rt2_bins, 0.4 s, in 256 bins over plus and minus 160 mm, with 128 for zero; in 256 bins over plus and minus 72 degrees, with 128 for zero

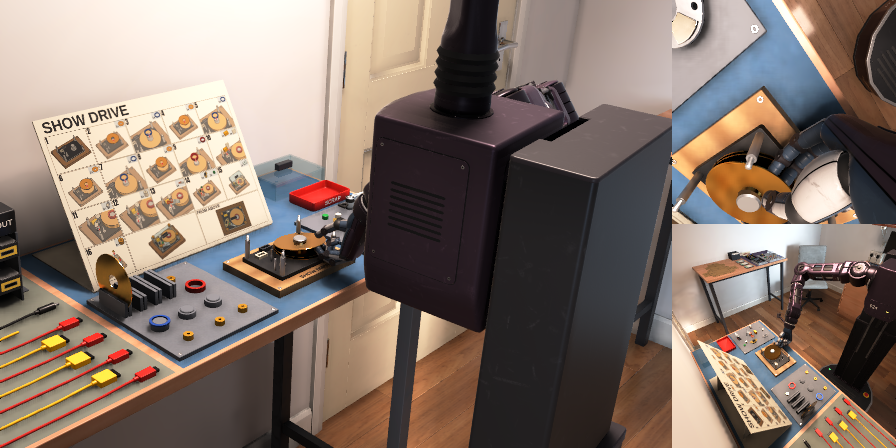R 468 -337 57, 95 12 -30, -30 6 -95, 12, tips 13 27 104, 20 52 105, 5 52 105, -8 33 53, -18 33 48. Base. Camera -380 842 754, 52 -75 -41, -81 -59 6

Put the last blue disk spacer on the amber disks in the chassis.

0 113 126 138 128 128 128 216 128 128 128 128 128 128 128 128 128 128 129 129 128 128 129 128 128 128
